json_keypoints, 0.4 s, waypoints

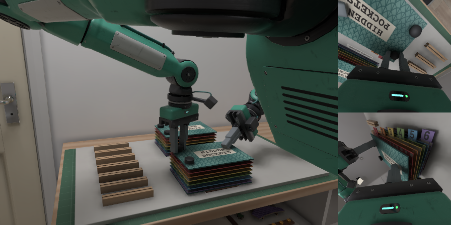R 449 -34 940, -35 79 -50, -1 -54 -84, 0. L 474 109 941, 1 0 -100, -42 91 0, 25. Base. Camera -116 355 1211, 91 -33 -26, -34 -94 2
{"right": {"points": [491.5, -128.8, 999.9, 449.2, -28.5, 948.4, 449.0, -39.3, 931.5]}, "left": {"points": [472.5, 108.5, 1060.9, 464.2, 128.9, 940.8, 483.2, 88.2, 941.0]}, "base": [0.0, 0.0, 0.000]}

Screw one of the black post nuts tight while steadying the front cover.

{"right": {"points": [491.2, -128.2, 997.6, 449.0, -28.1, 945.7, 448.8, -38.9, 928.8]}, "left": {"points": [473.3, 107.5, 1061.5, 483.7, 126.7, 941.6, 464.4, 88.7, 941.4]}}
